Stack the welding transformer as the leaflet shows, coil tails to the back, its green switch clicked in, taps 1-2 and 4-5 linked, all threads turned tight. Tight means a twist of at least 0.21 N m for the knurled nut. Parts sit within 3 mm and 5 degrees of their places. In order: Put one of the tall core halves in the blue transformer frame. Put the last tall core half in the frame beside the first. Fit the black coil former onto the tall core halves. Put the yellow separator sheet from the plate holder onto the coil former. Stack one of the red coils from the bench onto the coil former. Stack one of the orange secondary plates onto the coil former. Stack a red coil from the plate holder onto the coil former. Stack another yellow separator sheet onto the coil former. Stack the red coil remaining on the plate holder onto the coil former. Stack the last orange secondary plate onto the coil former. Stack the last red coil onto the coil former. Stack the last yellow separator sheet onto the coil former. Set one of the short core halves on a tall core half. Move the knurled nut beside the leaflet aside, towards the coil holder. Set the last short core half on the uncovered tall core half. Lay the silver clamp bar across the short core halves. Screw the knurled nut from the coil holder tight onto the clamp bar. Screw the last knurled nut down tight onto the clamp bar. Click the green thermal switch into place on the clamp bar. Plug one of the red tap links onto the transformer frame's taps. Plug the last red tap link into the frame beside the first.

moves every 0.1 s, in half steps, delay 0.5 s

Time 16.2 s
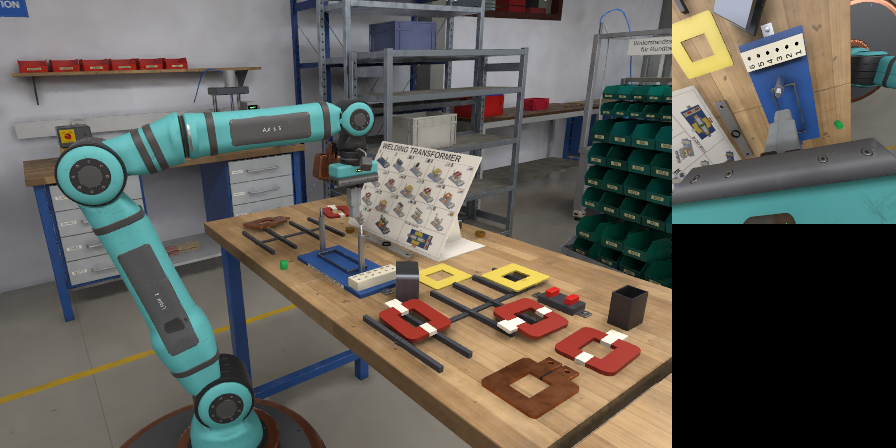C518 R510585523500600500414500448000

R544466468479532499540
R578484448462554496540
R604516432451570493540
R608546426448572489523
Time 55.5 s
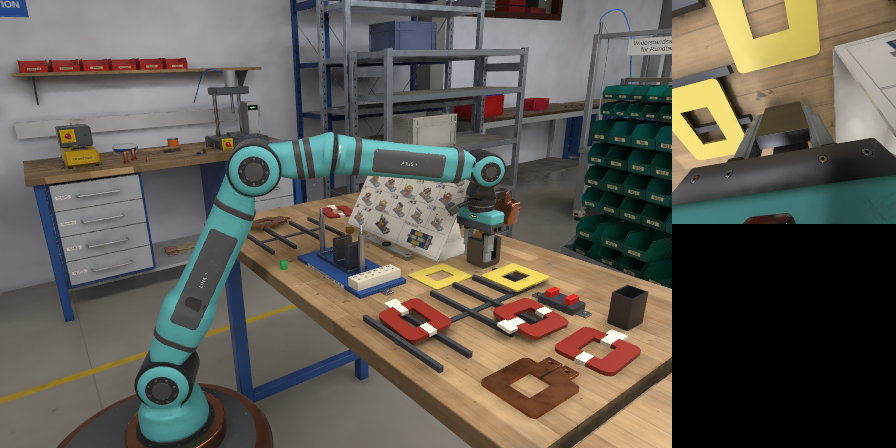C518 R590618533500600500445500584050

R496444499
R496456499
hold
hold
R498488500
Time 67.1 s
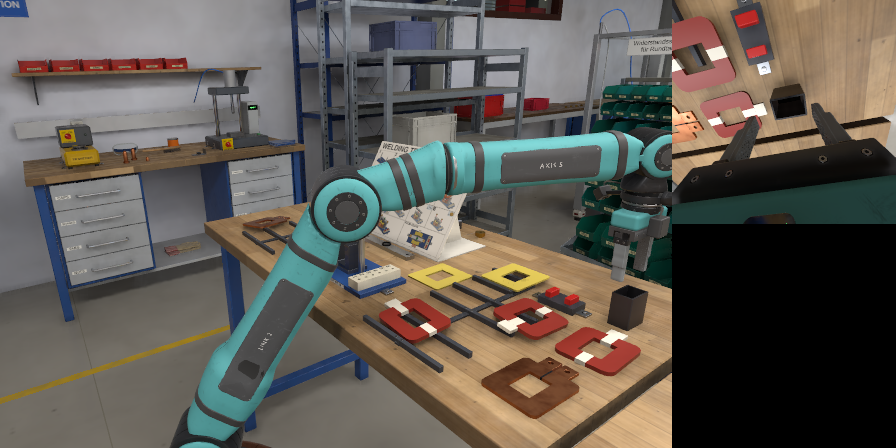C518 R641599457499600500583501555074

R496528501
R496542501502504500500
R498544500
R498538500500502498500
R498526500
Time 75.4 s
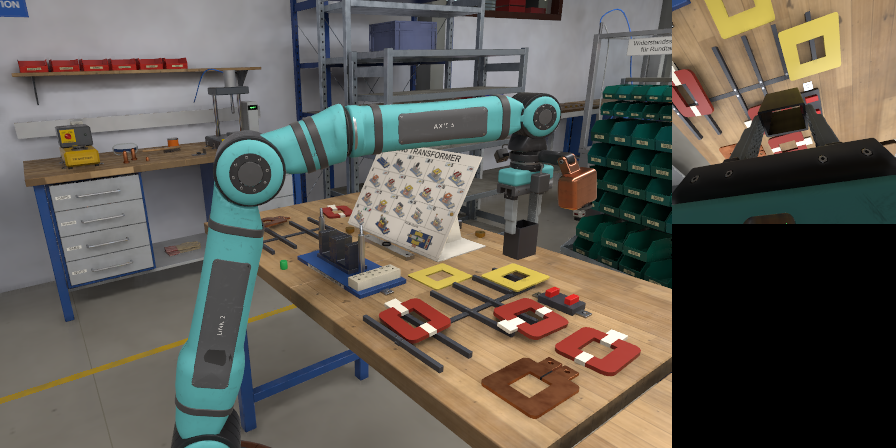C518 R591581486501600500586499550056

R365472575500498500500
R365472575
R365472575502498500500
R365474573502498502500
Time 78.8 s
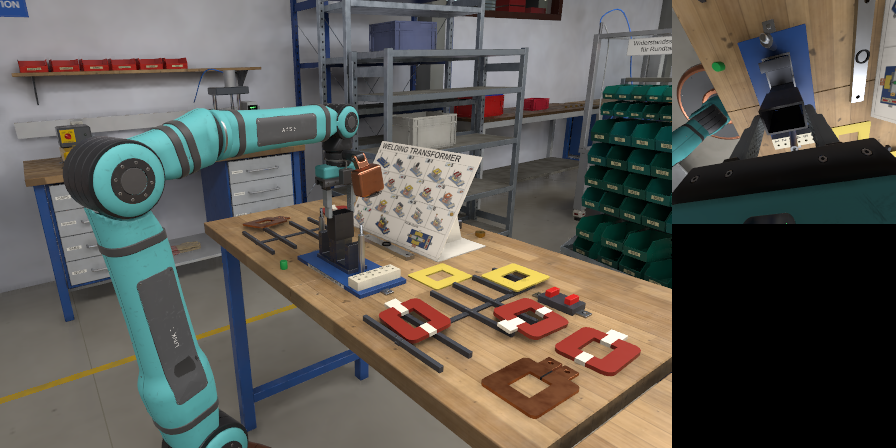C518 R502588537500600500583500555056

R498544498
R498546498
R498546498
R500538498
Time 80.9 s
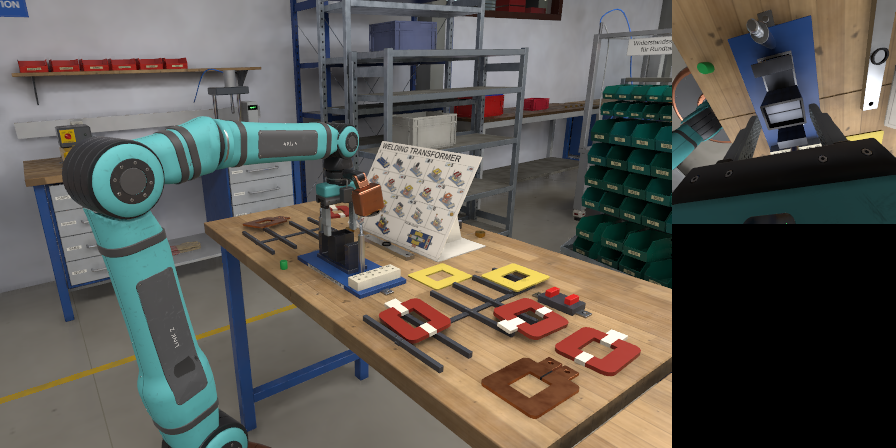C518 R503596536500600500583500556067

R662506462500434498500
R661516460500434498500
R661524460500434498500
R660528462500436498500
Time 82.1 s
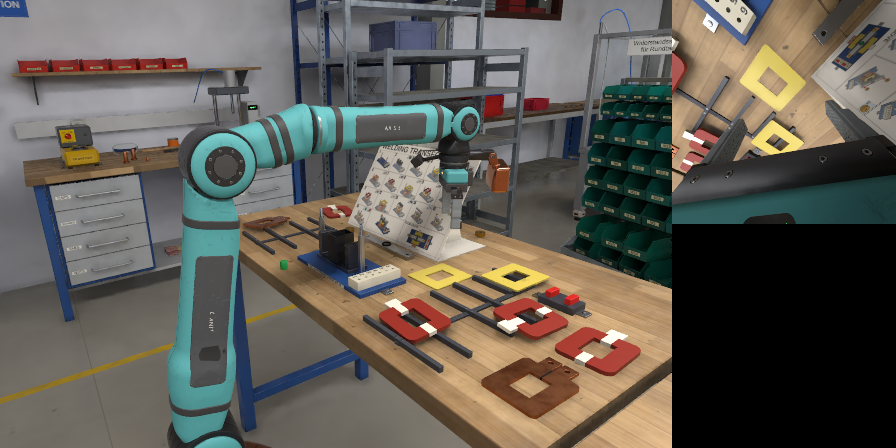C518 R575591520499600501495499600110

R585570479500464498500
R550558487500478498500
R520536496
hold
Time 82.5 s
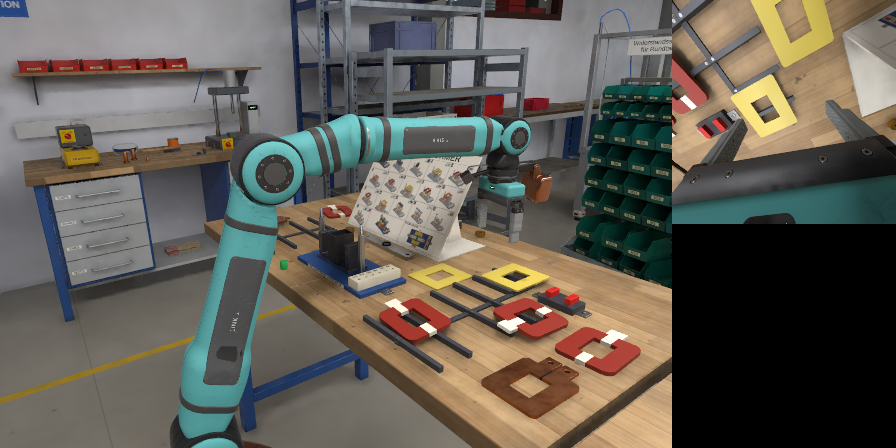C518 R601599515499600500459499591110

hold
hold
hold
hold
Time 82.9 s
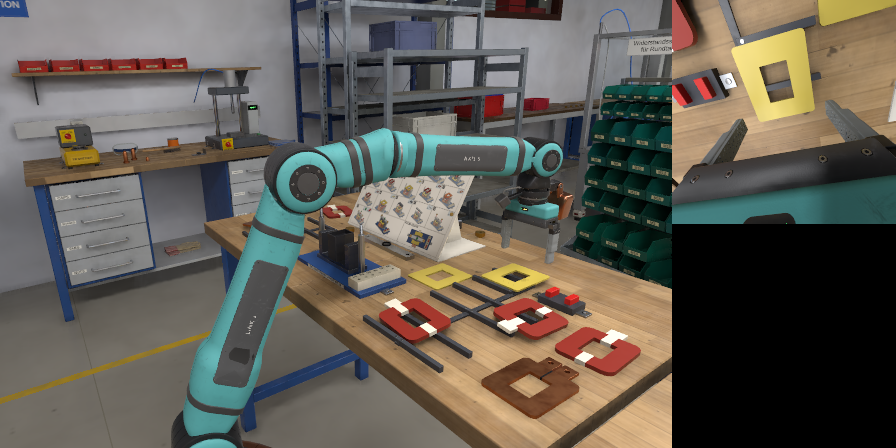C518 R613610512499600500445500583110

hold
R496496501
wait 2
R496510501
R496526501
R496540501
R496546501
R496538499
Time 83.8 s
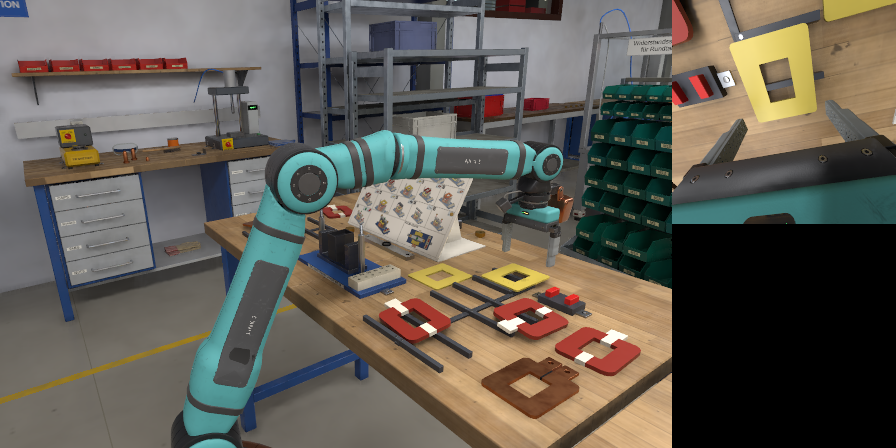C518 R613611512500600500445500583110

R496526499
R498512498
R498504500
hold
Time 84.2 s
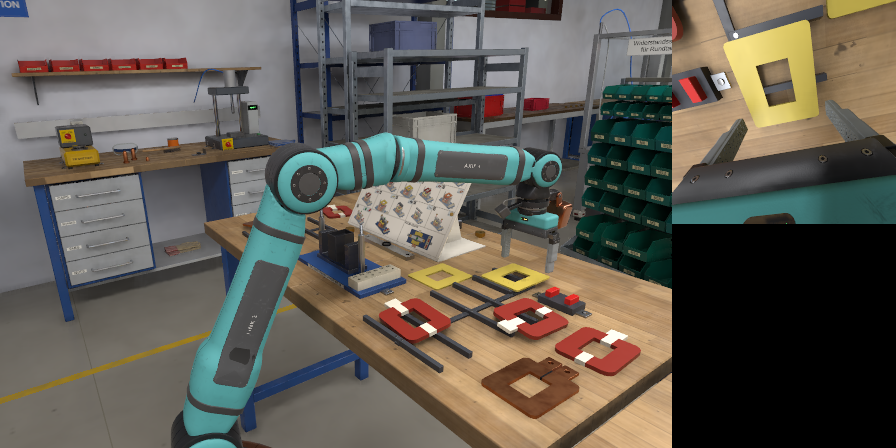C518 R613617512500600500445500583110

R498496500500500500460
R498496500500500500460
R498496498500500498460
R498496498500500498490
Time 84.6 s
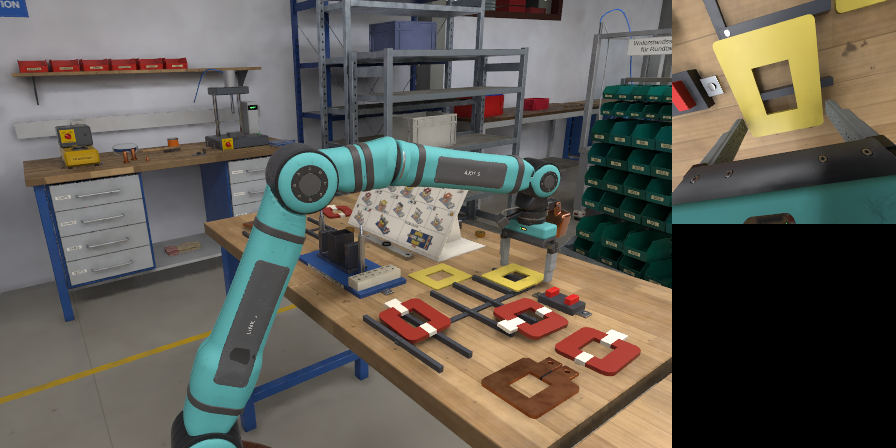C518 R613621512500600500445500583110

R496494499500500500490
R496478501500500500490
R498462500
R498448500
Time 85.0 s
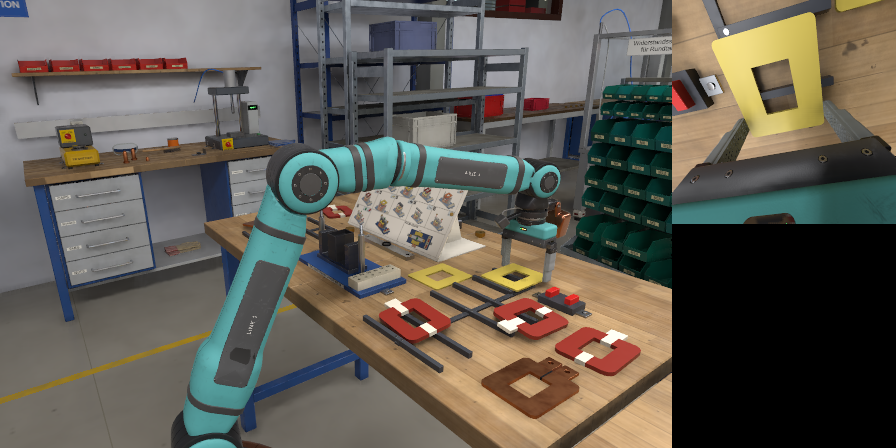C518 R613621512500600500445500583103

R498448498
R498460498
hold
hold
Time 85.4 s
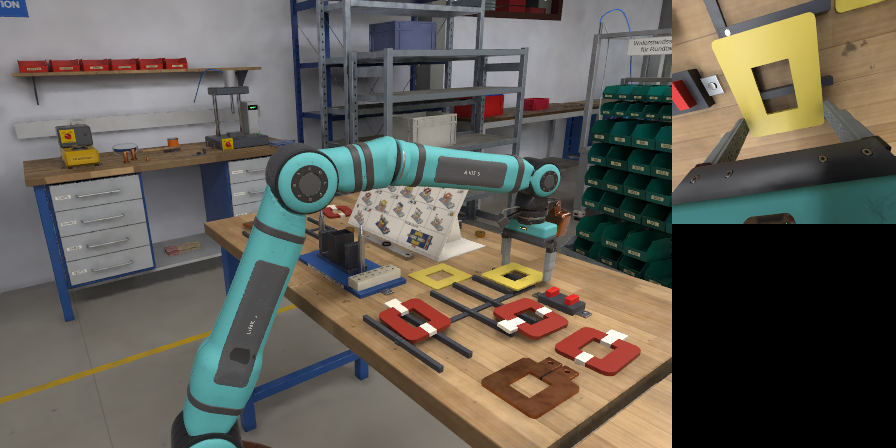C518 R613618512500600500445500583103

R496496501
hold
hold
R496478501
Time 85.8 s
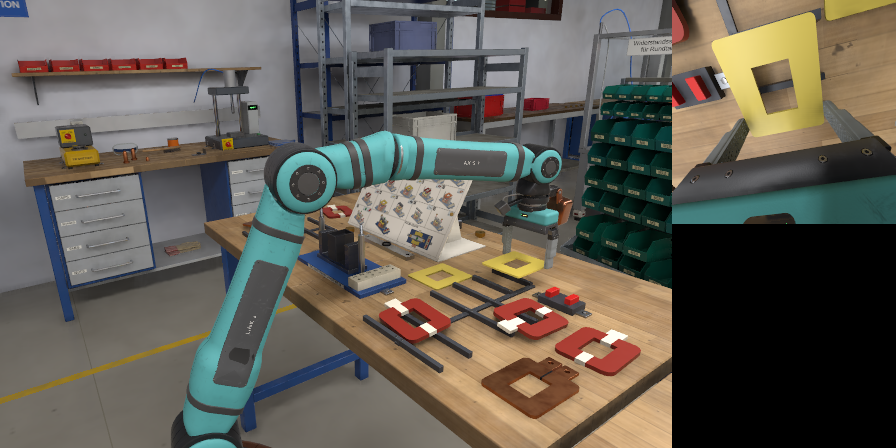C518 R613612512500600500445500583103

R492456502
R475422506
R454400512
R423394521
R399402527
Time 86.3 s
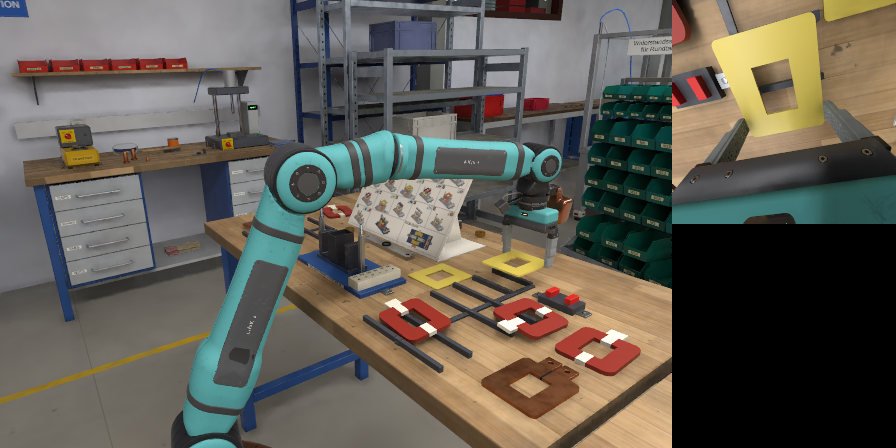C518 R613612512500600500445500583103

R382420533
R371434535
R365450539
R361460539
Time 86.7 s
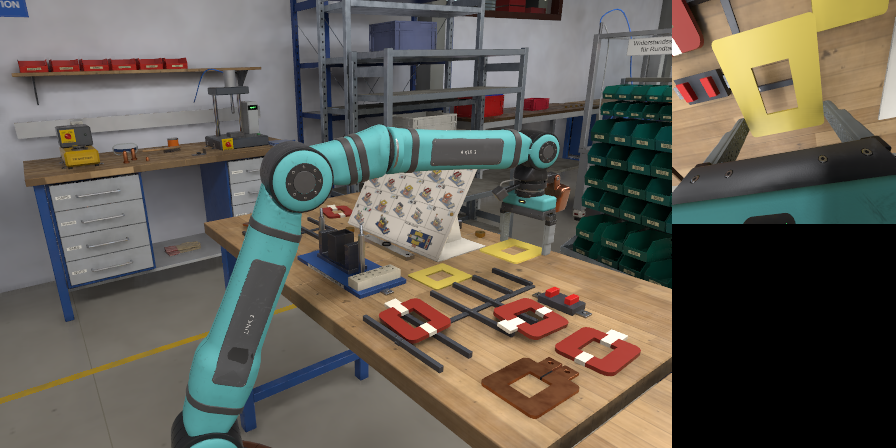C518 R609599514500600500445500583103

R359468540
R357474540
R357480540
R355482541
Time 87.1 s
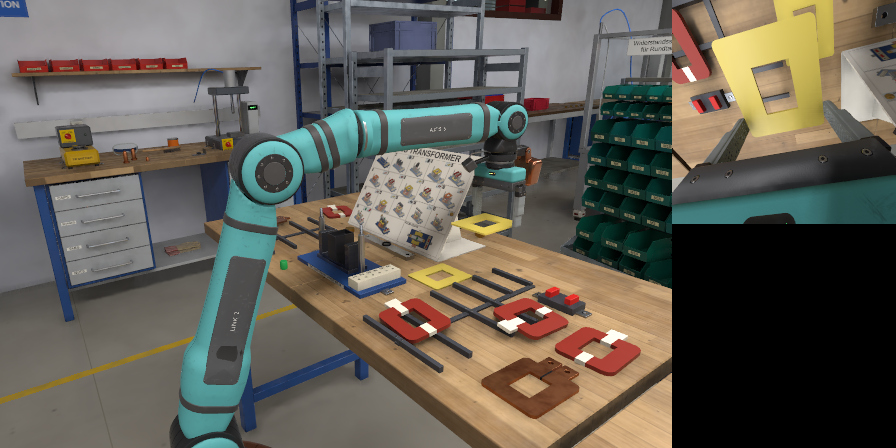C518 R589586519501600500445501583103

R355486541
R355490541
R355498541
R357508540
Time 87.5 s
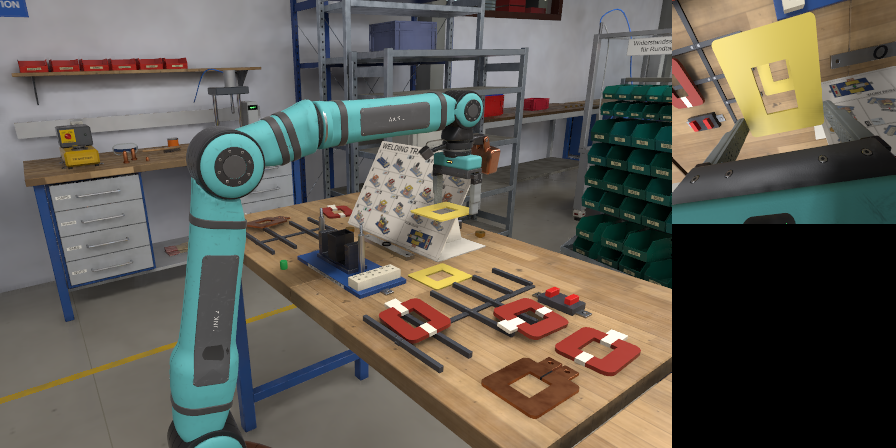C518 R566581526501600500445501583103

R359522540502502502500
R367538538
R388562531
R413580524
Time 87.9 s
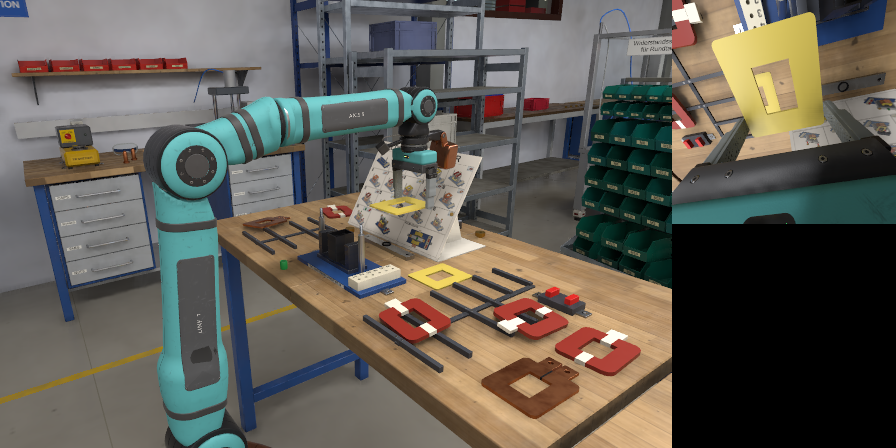C518 R541580533501600500445501583103

R448578514
R475562506
R492536500
R498516498
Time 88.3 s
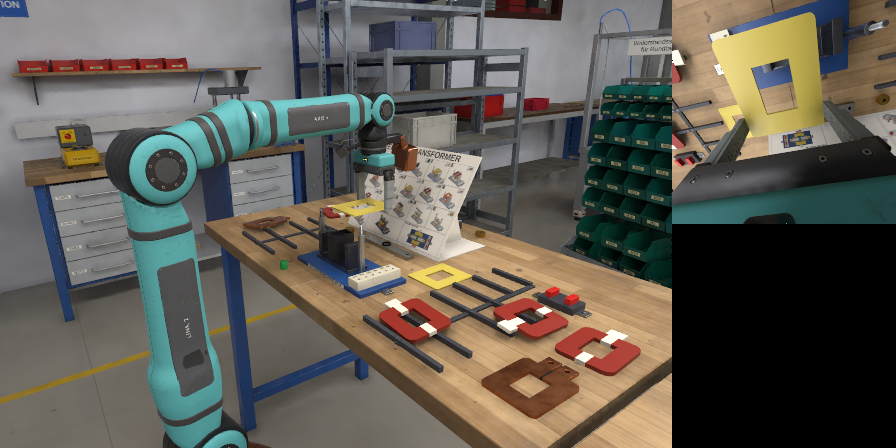C518 R518584539501600500445500584103

hold
hold
hold
hold
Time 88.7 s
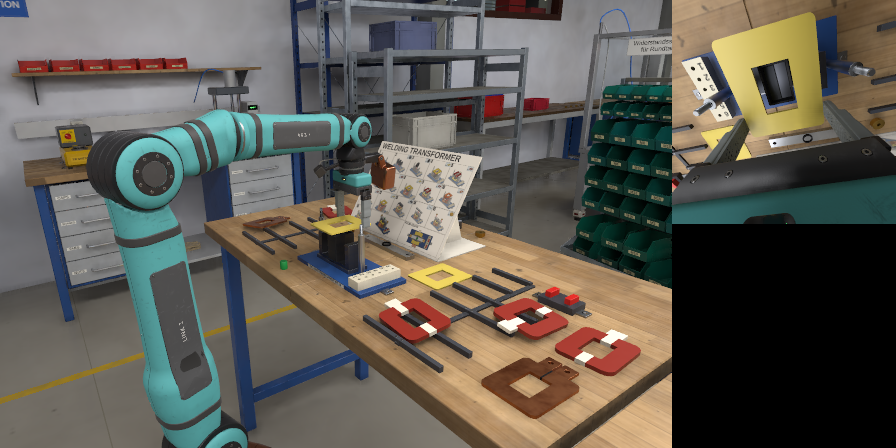C518 R510596542500600500445500584103

hold
R500498498
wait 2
R500502498
R500504498
R500508498
R500510498
R500510498
R500508498
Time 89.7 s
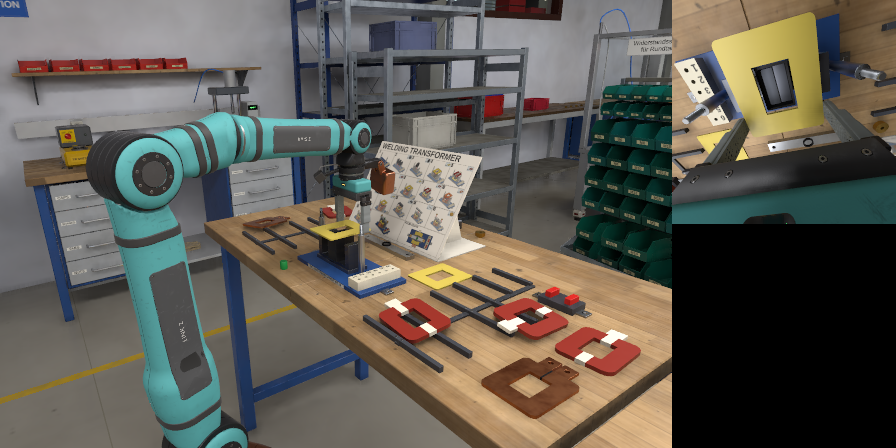C518 R510598542500600501445500584103

hold
hold
hold
R498514498
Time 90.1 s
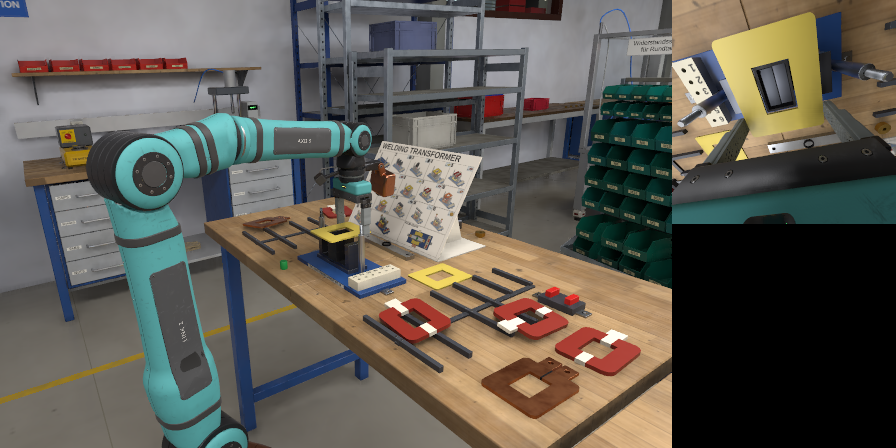C518 R510600542500600501445500584103

R498528498
R498544498
R500550500
R498556498
R498554500
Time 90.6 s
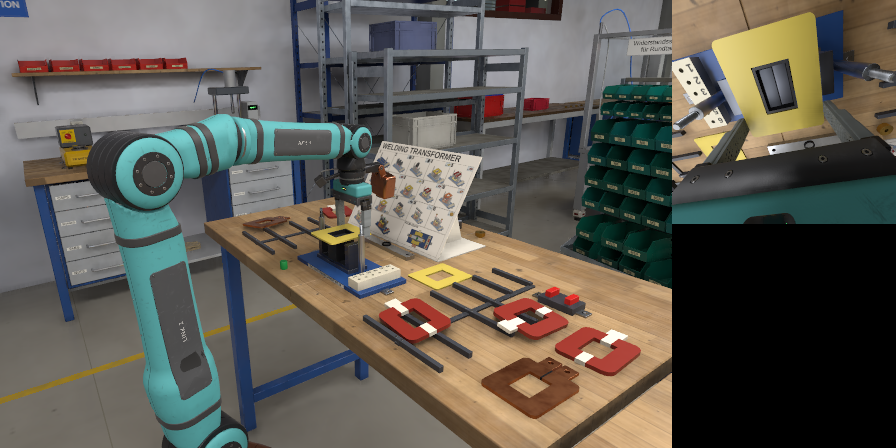C518 R510601542500600501445500584103

R498544498
R500532498
R500518498
hold
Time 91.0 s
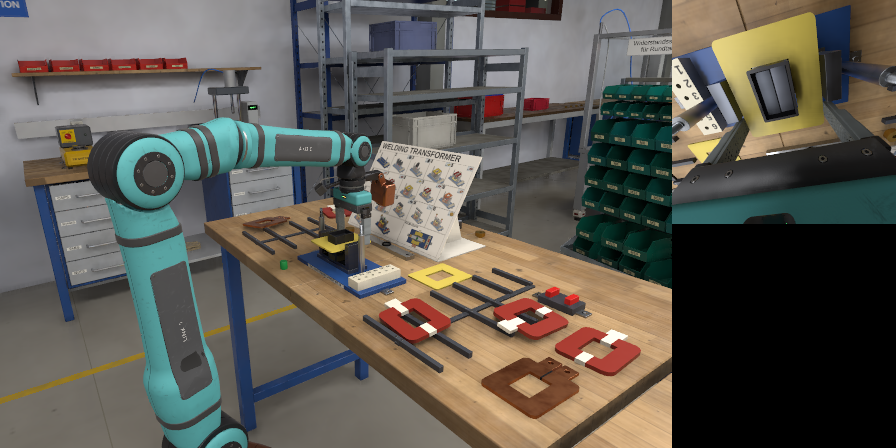C518 R510609542500600500445500584103

hold
R498500498500500500510
hold
R498494498
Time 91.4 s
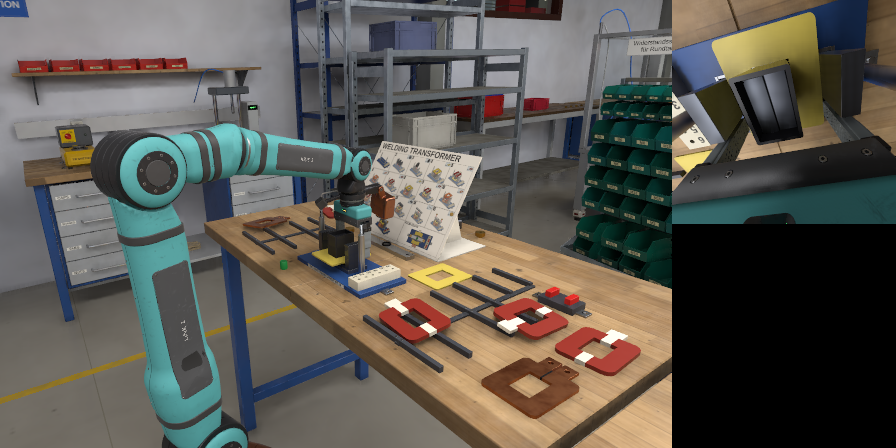C518 R510616542500600500445500584103

R500476498
R500452498
R502414498
R506384490
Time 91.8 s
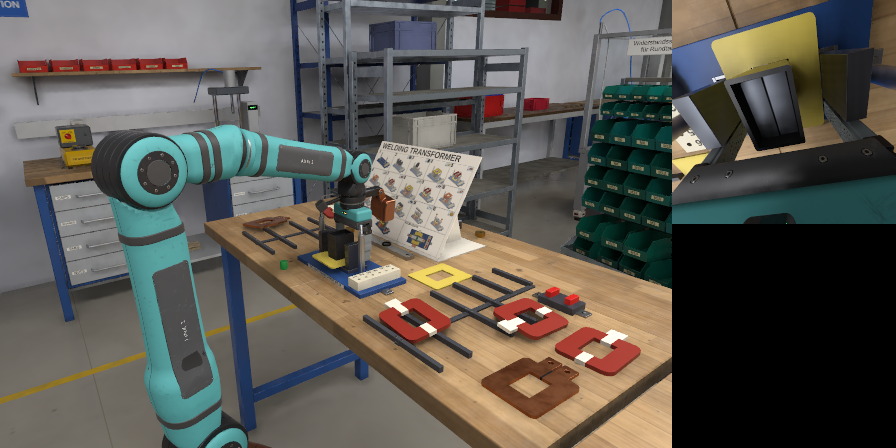C518 R510617542500600500445500584110

R535382465
R569404433500498500500
R600442406
R615470392
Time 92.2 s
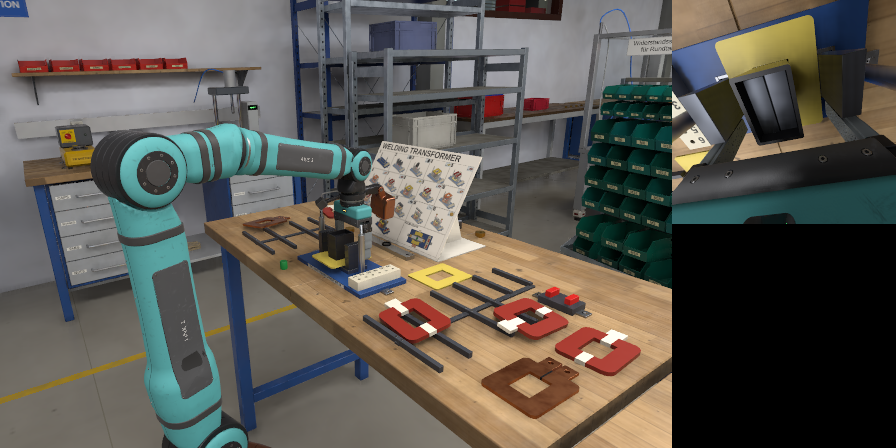C518 R510612542500600500445500584110

R622490386
R622500385498498498500
R622508385
R622512385498498498500
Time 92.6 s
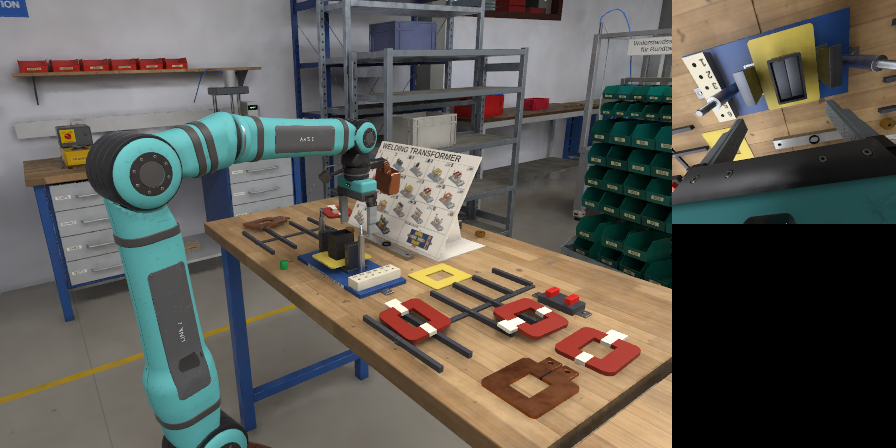C518 R517594535500600501445499583110

R624514384
R624516384
R624516384498498498500
R622518385
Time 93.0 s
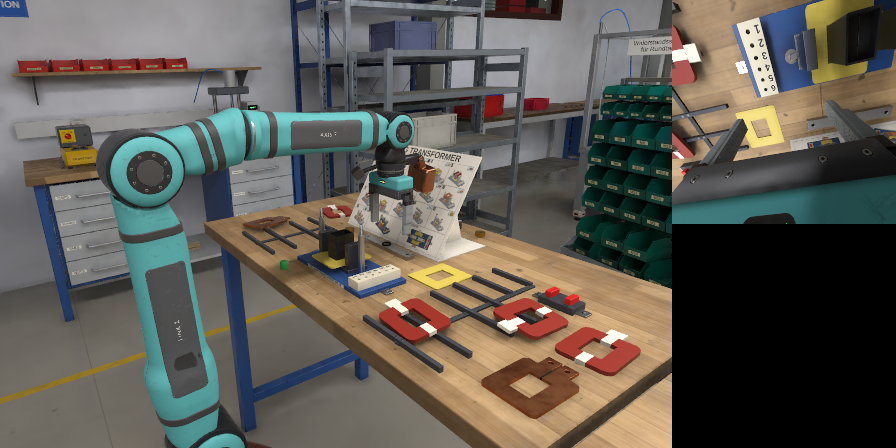C518 R537592517500600501444499583110

R622516385
R622518385500498498500
R622518385
R620518385
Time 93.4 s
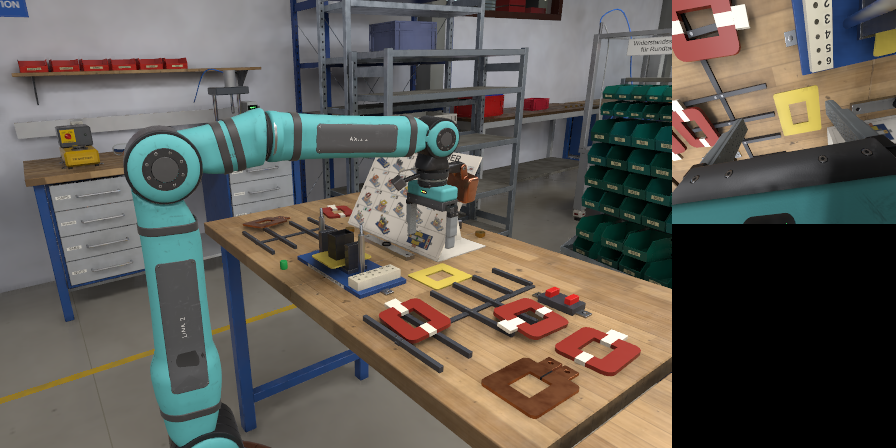C518 R558595498500600501444499583110

R620520387498498500500
R620522387
R620526387
R618530387498498498500
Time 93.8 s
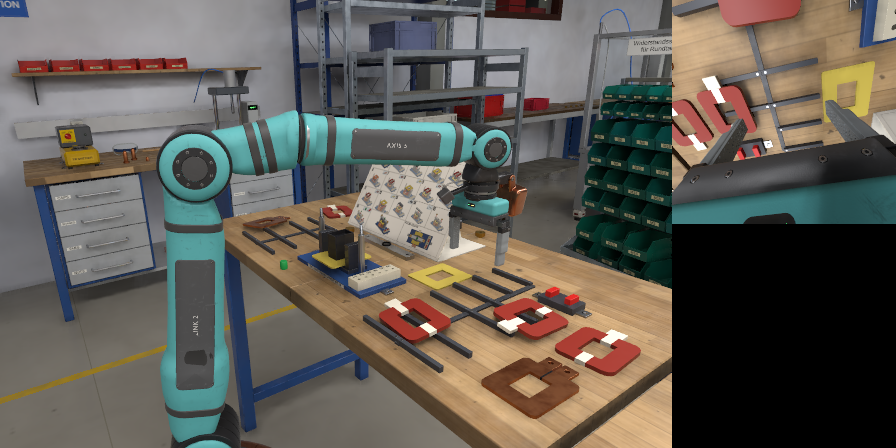C518 R579598479500600501443499582110

R613538393
R603546403
R576550428
R547546455
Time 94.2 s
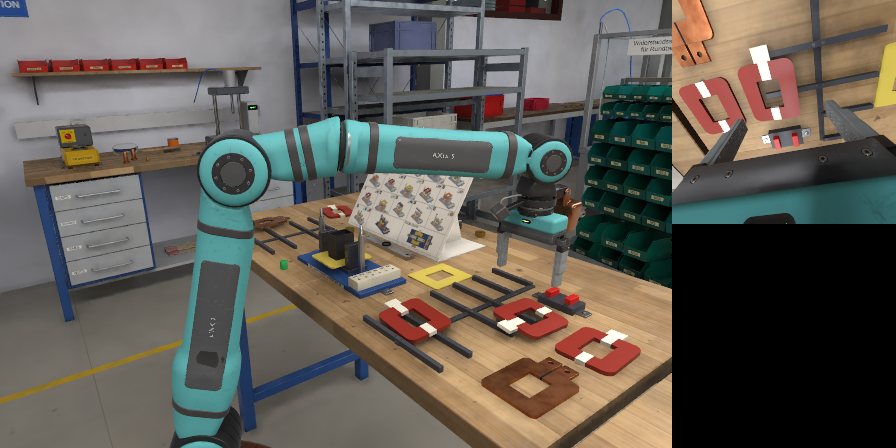C518 R600601460499600501442499581110

R519530477
hold
hold
hold
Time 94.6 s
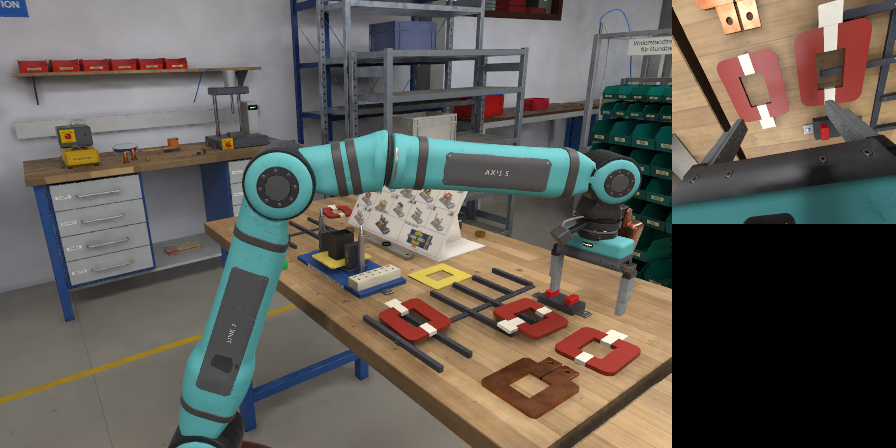C518 R619608443499600501442499581110

hold
hold
hold
R496496501
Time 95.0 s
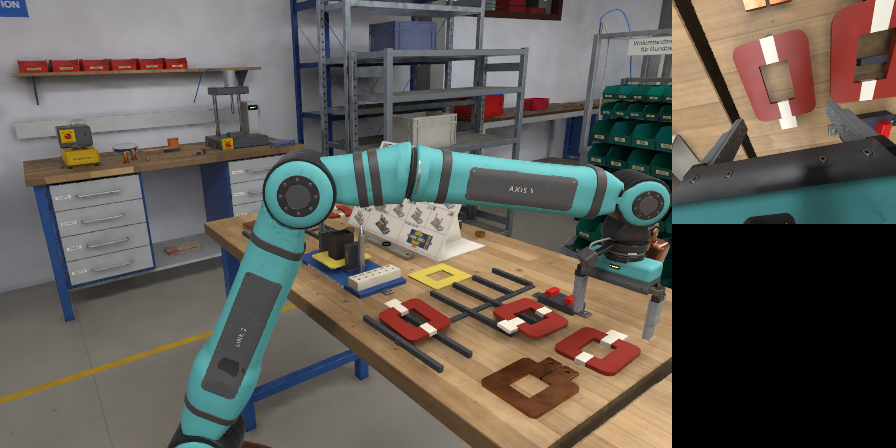C518 R623613438500600500441500581110

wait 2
R498512500
R498528500
R498544502500498500500
R498548500
R496542501
R496528501
R498514500
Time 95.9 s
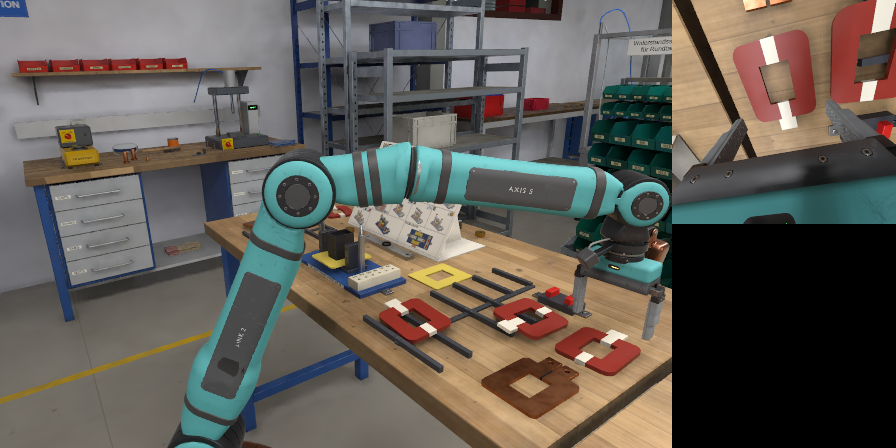C518 R623614439500600500441500581110

R498504500
hold
hold
R498496498500500500460
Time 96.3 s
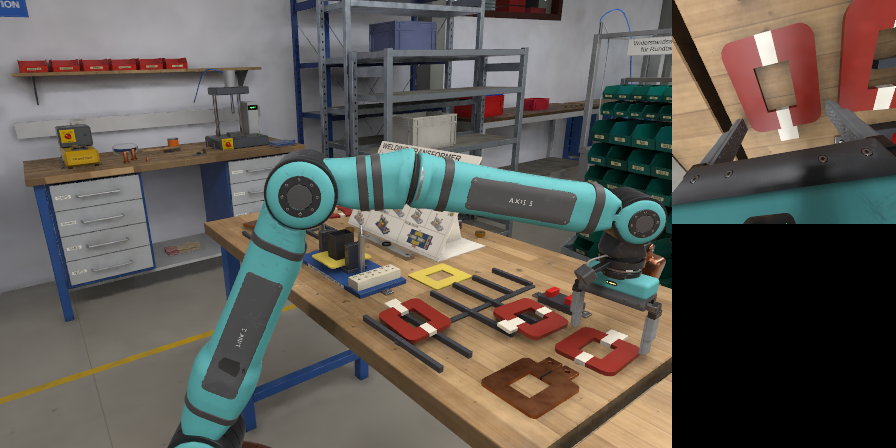C518 R623622439500600500441500581110

R498496498500500500460
R498496498500500500460
R498496500500500500490
R496486501500500500490
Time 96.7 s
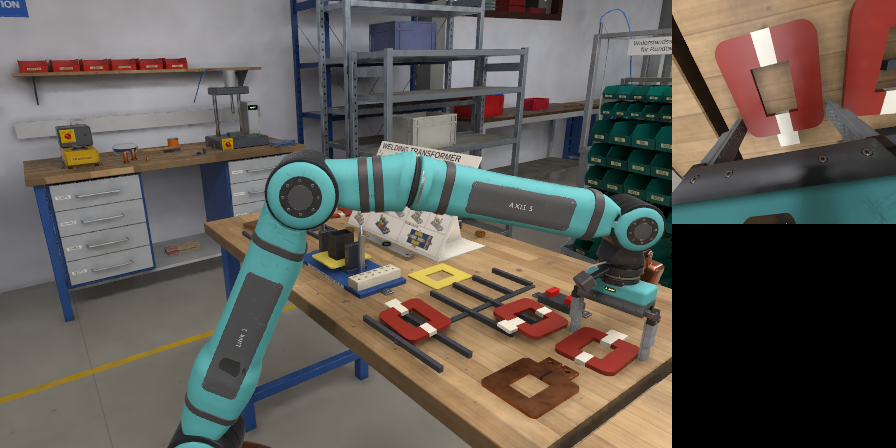C518 R623624439500600500441500581110

R496470501500500500490
R496452501
R498442498
R498448498
R498464498
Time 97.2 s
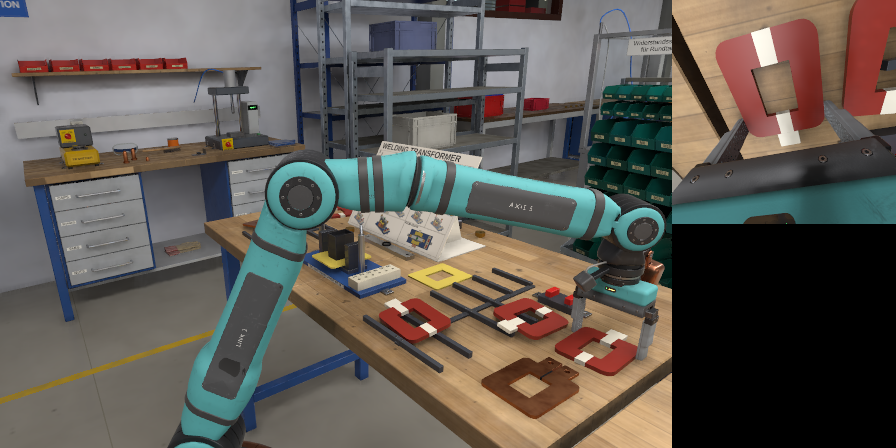C518 R623624439500600500441500581104

hold
hold
hold
R495480503
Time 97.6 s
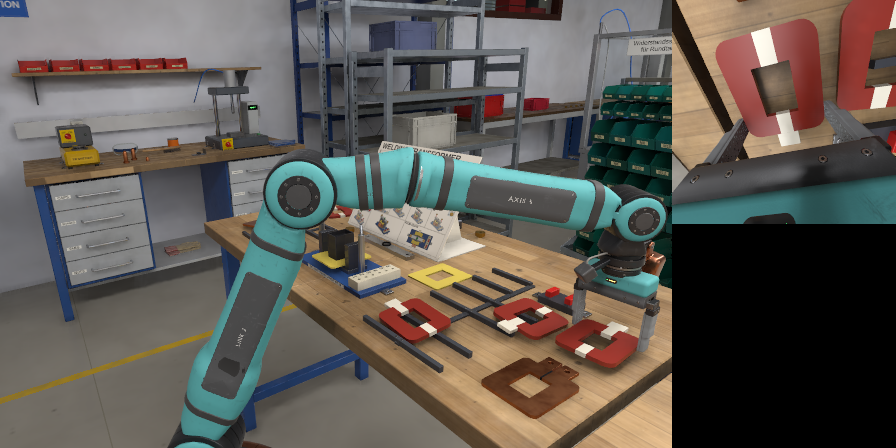C518 R623617439500600500441500581104

R486464509
R467444528
R445434547
R421432569
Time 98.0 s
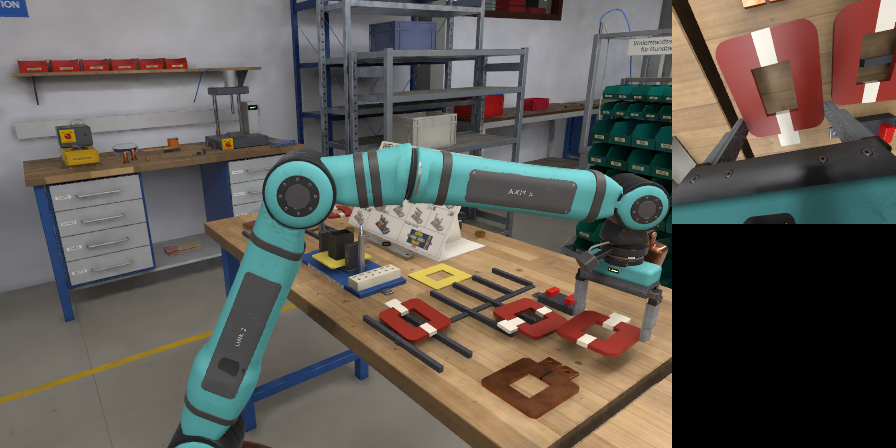C518 R623615439500600500441500581104

R404436585498502500500
R394444594
R389452599
R387458599
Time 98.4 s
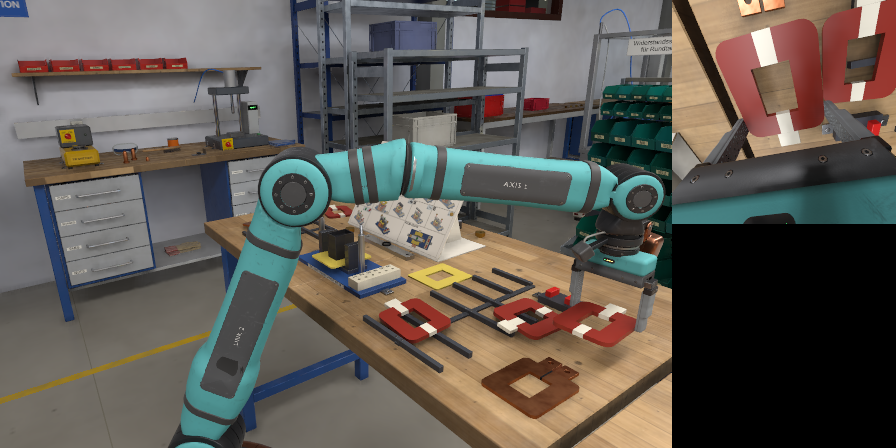C518 R619608443500600500441500581104

R387462599
R385464600502502502500
R385466600
R385466602
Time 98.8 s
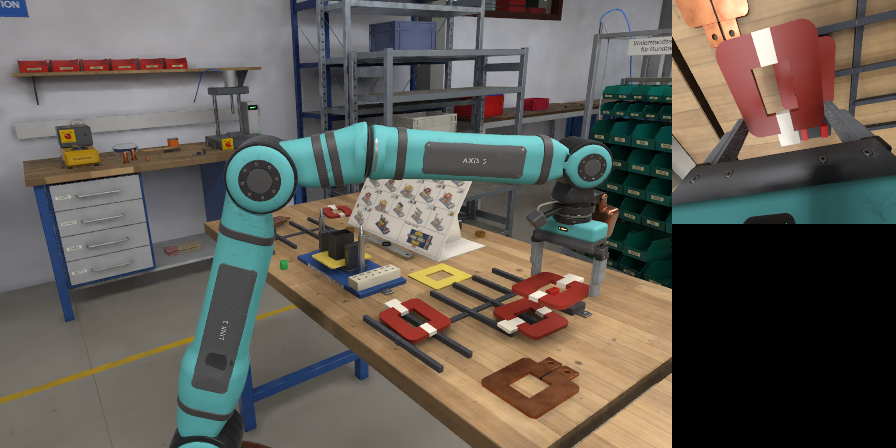C518 R603599458500600499442501581104

R385468602
R385468602
R385468602500502502500
R385468602
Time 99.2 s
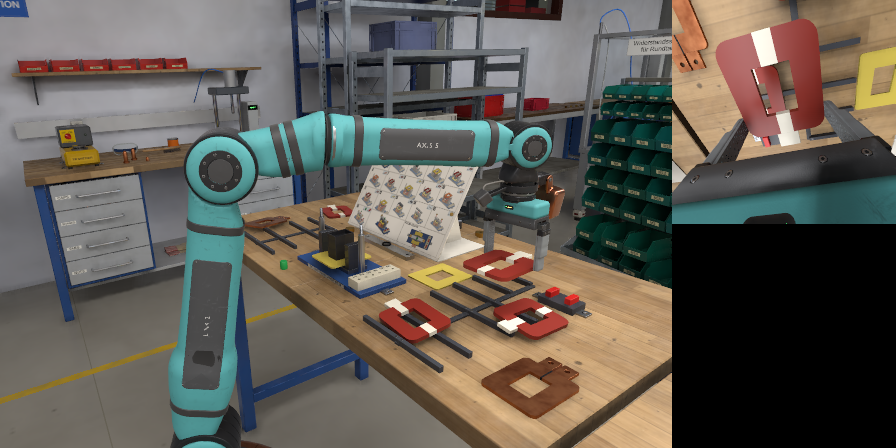C518 R584593475500600500442500582104

R385468602
R385468602
R385468602500500500500
R386472604
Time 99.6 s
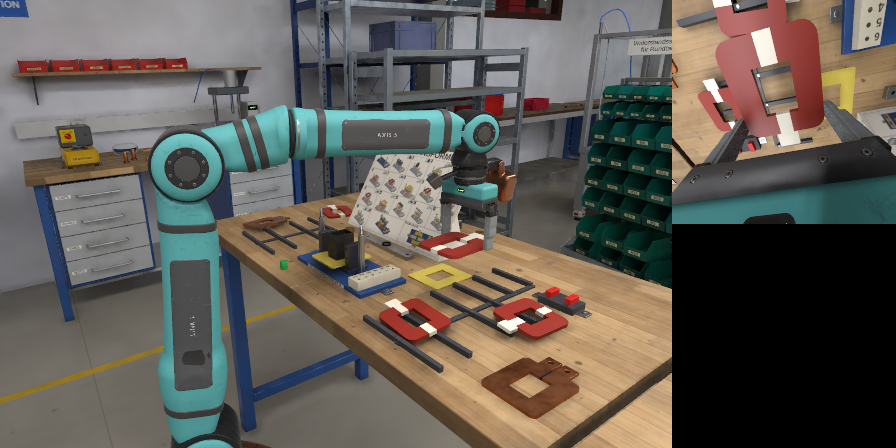C518 R565589492500600500443500582104

R384476604500502502500
R384482604500502502500
R384490602
R385506602
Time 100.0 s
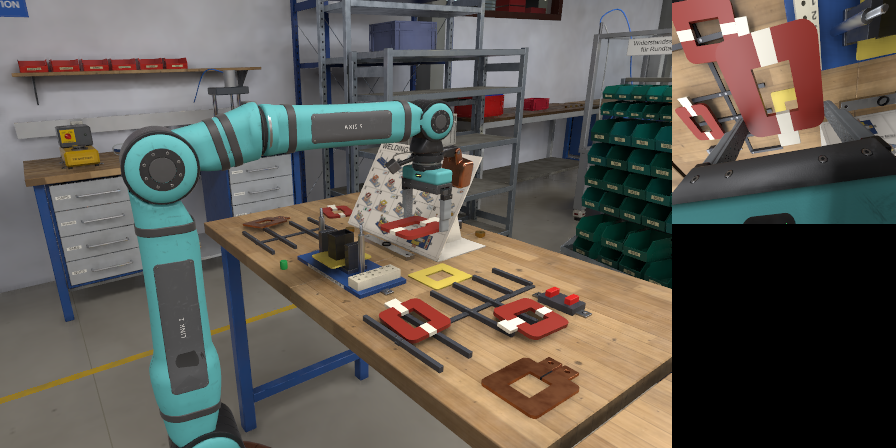C518 R545584509500600500444500583104

R392526596
R415550577
R440570552
R469568527
